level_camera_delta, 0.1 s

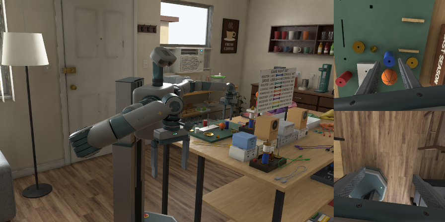R 26 478 983, 0 100 -1, -82 0 -57, 128. L 519 601 2222, 0 100 0, 80 0 -60, 48. Base. Camera 712, 1 24 97, 100 -3 0

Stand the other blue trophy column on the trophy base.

R500500500 L500503500 B500500500
